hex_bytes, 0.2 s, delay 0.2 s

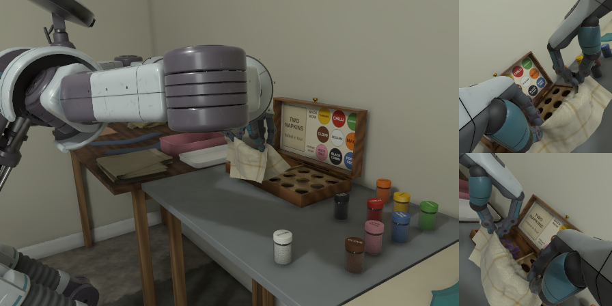R 88 317 1142, 12 97 20, 48 -23 85, 0, tips 23 56 150, 31 68 153, 6 68 153. L 6 314 1275, 27 96 2, -96 27 -6, 0, tips 23 -54 151, 32 -70 154, 6 -67 152. Base. Camera 497, -1 28 96, 100 4 0

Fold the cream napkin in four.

89990284B7BC83F6FFFFF8008008008008008008008008006F381A7F58698518E3FFF800800800800800800800800800800800800
